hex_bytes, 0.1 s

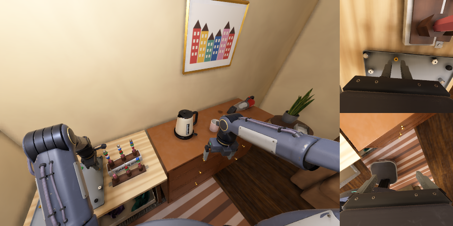R 232 504 317, 1 100 0, 100 -1 5, 110. L -475 719 386, 0 100 -1, 46 -1 -89, 23. Base. Camera 1567, 0 60 80, 100 0 0

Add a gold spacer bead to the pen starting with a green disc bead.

8008008008008008000007F67FB866800800800C95800800800
